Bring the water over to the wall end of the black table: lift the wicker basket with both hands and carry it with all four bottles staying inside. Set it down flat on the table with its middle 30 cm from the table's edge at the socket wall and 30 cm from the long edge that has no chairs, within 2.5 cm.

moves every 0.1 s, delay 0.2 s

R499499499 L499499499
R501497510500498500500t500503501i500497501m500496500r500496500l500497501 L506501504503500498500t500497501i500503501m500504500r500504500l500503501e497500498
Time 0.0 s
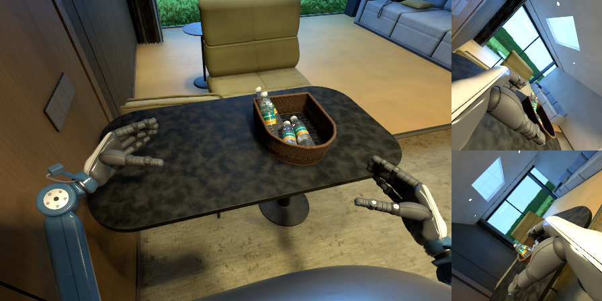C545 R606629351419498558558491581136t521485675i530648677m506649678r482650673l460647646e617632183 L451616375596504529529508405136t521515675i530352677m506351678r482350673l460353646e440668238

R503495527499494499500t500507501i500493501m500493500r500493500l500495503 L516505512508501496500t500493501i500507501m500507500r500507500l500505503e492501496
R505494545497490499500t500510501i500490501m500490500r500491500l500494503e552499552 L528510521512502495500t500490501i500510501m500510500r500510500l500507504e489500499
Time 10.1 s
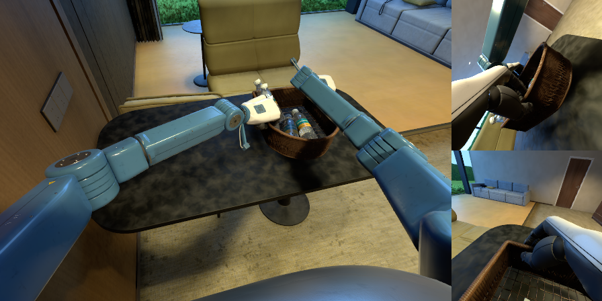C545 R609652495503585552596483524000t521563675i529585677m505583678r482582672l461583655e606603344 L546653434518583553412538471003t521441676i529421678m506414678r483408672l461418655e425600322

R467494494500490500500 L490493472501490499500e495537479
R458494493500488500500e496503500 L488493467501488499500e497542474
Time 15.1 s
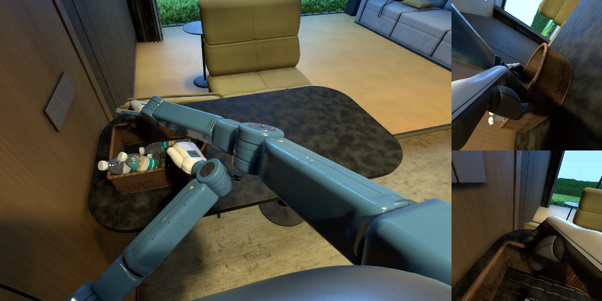C545 R400663450448585503476483596000t521562675i529584677m505582677r482582672l461583655e524597349 L460663387447583518530538413002t521441676i529420678m506414678r483407672l461418655e425655272

Rt500499500i500501500m500501500r500501500l500501500 Lt501500500i500499500m500499500r500499500
Lt501501500l500499500
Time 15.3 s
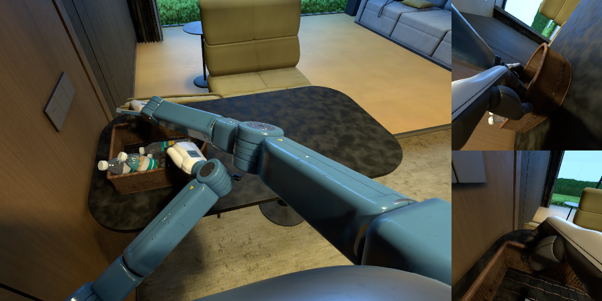C545 R400662450448585503477482596001t521561675i529584678m506583678r482582672l461583655e524596350 L460663388447582519530539413004t520441676i529419679m505413678r482407672l461418655e425655272

Ri500501500m500501500r500502500l500502500 Lt501501500i500500499m500499500r500500499l500498500
R502501497t501500500i500501500m500501500l500502500 Lt501501500m500498500r500499500l500498500
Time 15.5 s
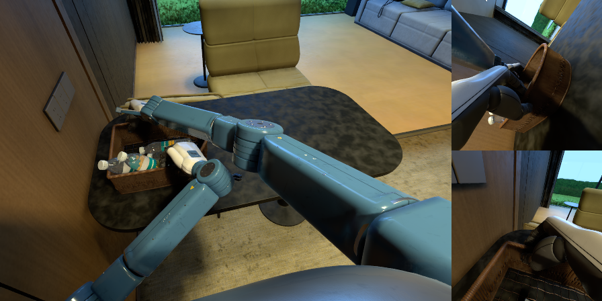C545 R400662451448585503477482596004t521559675i529585677m506584678r482583672l461584655e524595350 L461664388447582519530539413006t520443676i529418679m505413678r482405672l461418655e425655272

Rt501497500i500504500m500504500r500504500l500504500 Lt501504500i500497500m500496500r500497500l500495500
Rt501487500i500508500m500508500r500507500l500508500 Lt501512500i500491499m500493500r500492500l500491500
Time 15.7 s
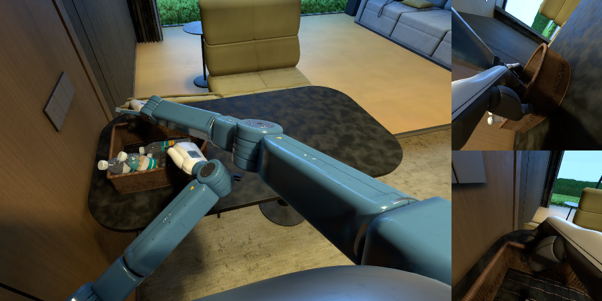C545 R399662450448585503477483596005t521559676i529586678m506584678r482584672l461585655e524595350 L461664388447582519529539413008t520443676i529417678m505411678r482404672l461416655e425655272

Rt500479500i500511500m500510500r500510500l500511500 Lt501515500i500487499m500490500r501490500l500490500
Rt500481501i500512500m500511500r500511500l500511500 Lt501515501i500488500m500489500r500488500l500489500
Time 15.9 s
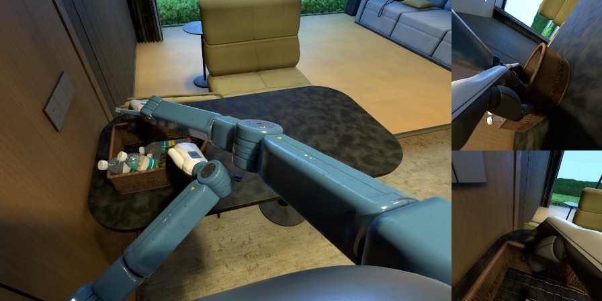C545 R400663450448585503477483596013t522554675i529590677m506588678r482587672l461589655e524595350 L461665387447582519529539412015t521448676i529414678m505408678r482401672l461412655e425655272

Rt500487501i501511500m500509500r500510500l500510500 L501499498t500512500i501491500m500490500r500490500l500489500
R502497497i501506501r500505500 L501498498t500508500i501496500r500495501
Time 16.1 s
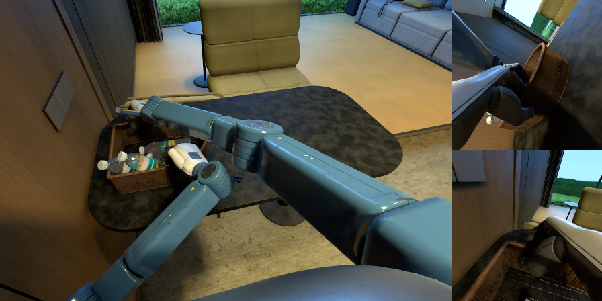C545 R400663450448585503477483596036t522540676i529598677m505595678r482595672l461597655e524595350 L461665387447582519529539412034t521459676i529405678m505401678r483393672l461404655e425655272

R502490498i500501500m500501500e498492502 L501493499t500504500m500499500r500499501
R502480498i500498500e503486506 L500487499r500502500
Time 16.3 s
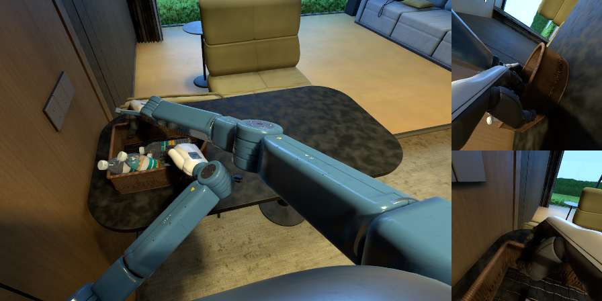C545 R400663450448585503477483596046t522535676i530604678m505600678r482600672l461602655e524595350 L461665387447582519529539412045t521465676i530401678m505395678r482387672l461398655e425655271

R505468498i500497500e510483510 L500479499m500502500r500502500
R509462497e517484511 L501473499m500503500r500503500
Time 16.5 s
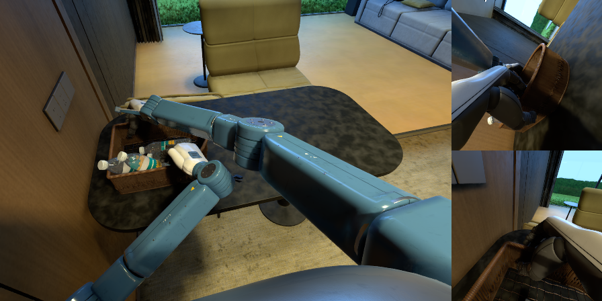C545 R400658450448585503477482596046t522534677i530602678m505600678r482600672l461603655e526593351 L461662387447583519529539412046t521466676i530401678m505396678r482389673l461397655e425655272

R518457496i500497500e528484515 L501467499m500503500r500503500
R528457495t500497500i500501500m500502500r500503500l500503500e538485516 L501465499t500504500i500496500m500498500r500498500l500496500
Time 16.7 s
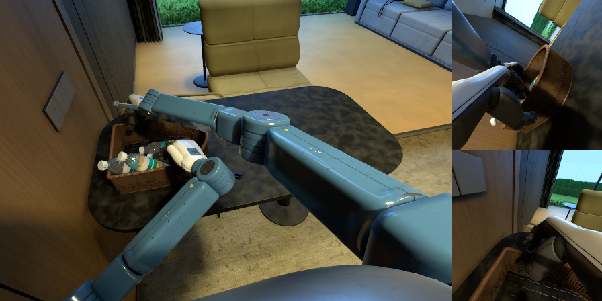C545 R401652450448585504478482596045t522534677i530601678m505600678r482600672l461603655e531590354 L461657387447583519529539412046t521466676i530401678m505397678r483390673l461397655e425654274

R538460495t500494500i500505500m500506500r500506500l500506500e546487514 L501464499t500507500i500493500m500494500r500494500l500493500
R542467494t500491500i500509500m500509500r500509500l500509500e547489511 L501464499t500510500i500490500m500491500r500491500l500490500
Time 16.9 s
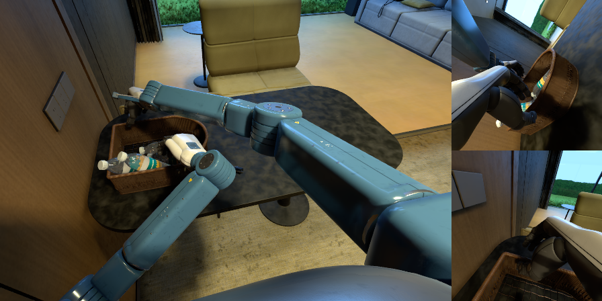C545 R407642450448585505478482596046t522533677i530600678m505600678r482601672l461604655e540586358 L461650387447583519529539412047t521467676i530400678m505398678r483391673l461396655e426652277

R542474495t500490500i500510500m500510500r500510500l500510500e544491508 L501467499t500511500i500490500m500490500r500490500l500490500
R537479495t500489500i500510500m500510500r500510500l500508500e537493505 L500470500t500511500i500490500m500489500r500489500l500491500
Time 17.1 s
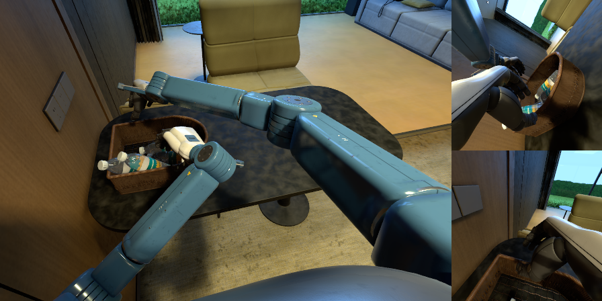C545 R415635448448585505478481596056t521528677i530605678m505606678r482606672l461609655e551584361 L461643387447583519529539412059t521473676i530393678m505392678r482385673l461389655e426651280

R529484496t500491500i500508500m500508500r500508500l500507500e527493503 L499477499m500494500r500494500l500493500
R520488497t500495500l500505500e517493502 L499483499r500498500
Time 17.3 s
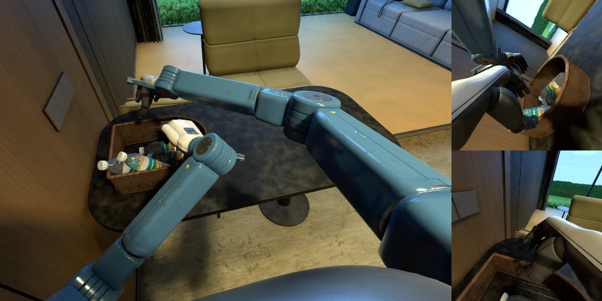C545 R423631448448585505478481596070t521521677i530612678m505612678r482613672l461616655e560583362 L461636387447583519529538412073t521480676i530387678m505385678r482378673l461383655e427649283

R510494497 L500491499r500502500
hold
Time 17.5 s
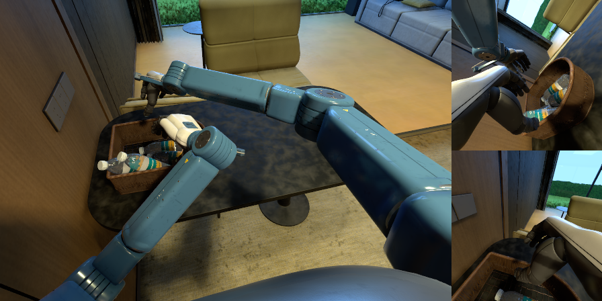C545 R428628447448585504478482596079t521516677i530616678m505616678r482617672l461620655e565581362 L461633387447583519529538412079t521484676i530384678m505383678r482375673l461379655e427647285

R500499498 L499499499r500503500
Lr500503500
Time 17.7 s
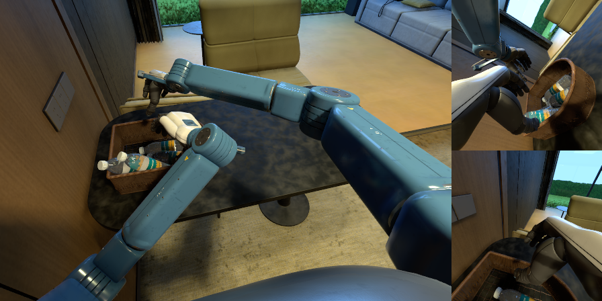C545 R429628447448585503477483596079t521516677i530617678m505617678r482617672l461621655e566581362 L461632387447583519529538412079t521484676i530384678m505383678r482377673l461379655e427647285

Lr500503500
Lr500503500
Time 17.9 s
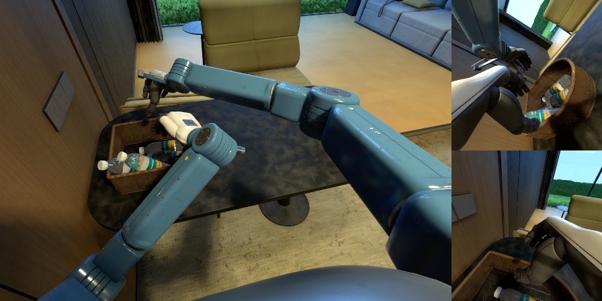C545 R429628447448585503477483596079t521516677i530617678m505617678r482617672l461621655e567581362 L461632387447583519529538412079t521484676i530384678m505383678r482379673l461379655e427647285

hold
hold
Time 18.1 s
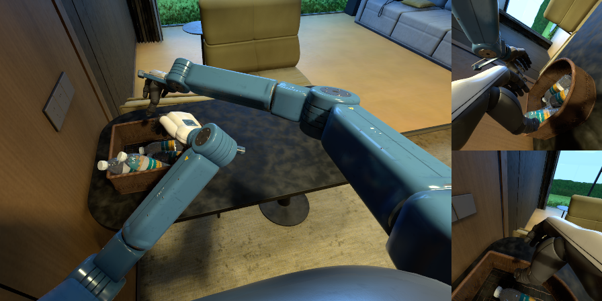C545 R429628447448585503477483596079t521516677i530617678m505617678r482617672l461621655e567581362 L461632387447583519529538412079t521484676i530384678m505383678r483380673l461379655e427647285

L499499499
hold
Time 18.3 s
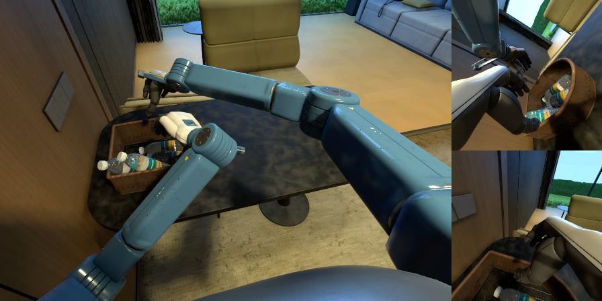C545 R429628447448585503477483596079t521516677i530617678m505617678r482617672l461621655e567581362 L461632387447583519529538412079t521484676i530384678m505383678r483381673l461379655e427647285

hold
hold
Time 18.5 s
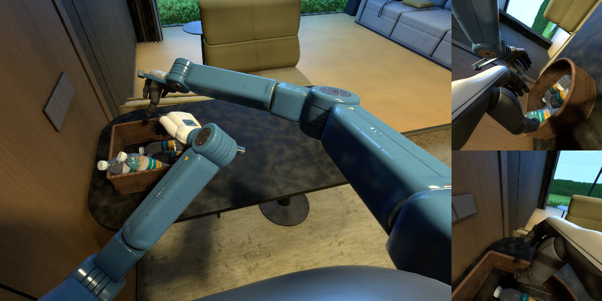C545 R429628447448585503477483596079t521516677i530617678m505617678r482617672l461621655e566581362 L461632387447583519529538412079t521484676i530384678m505383678r483381673l461379655e427647285

done
